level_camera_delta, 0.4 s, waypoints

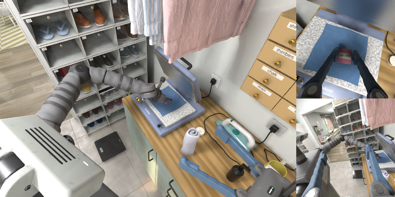R 124 379 184, -64 7 76, 77 11 63, 124. L 101 823 727, 46 77 44, 69 0 -73, 42. Camera 1755, -1 75 66, 100 2 0

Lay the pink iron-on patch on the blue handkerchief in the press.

R500500500 L503525529501499499499
